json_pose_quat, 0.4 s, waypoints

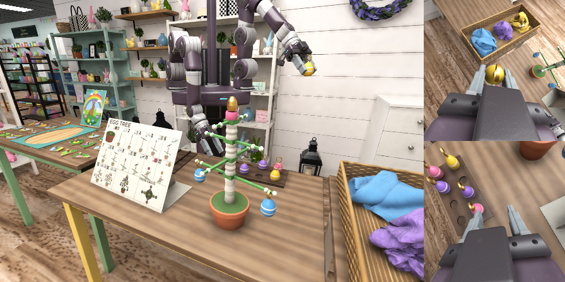R 391 38 873, 45 46 -77, 73 -68 1, 57. L 353 412 1224, 68 30 -67, 41 -91 0, 40. Base. Camera 1261 77 1269, -93 -6 -36, -6 100 -1
{"right": {"position": [0.391, 0.038, 0.873], "rotation": [0.131, -0.862, -0.375, -0.316], "gripper": 0.057}, "left": {"position": [0.353, 0.412, 1.224], "rotation": [0.082, -0.894, -0.191, -0.396], "gripper": 0.040}, "base": [0.000, 0.000, 0.000]}

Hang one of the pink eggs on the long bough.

{"right": {"position": [0.357, 0.062, 0.844], "rotation": [0.188, -0.780, -0.522, -0.290]}, "left": {"gripper": 0.030}}
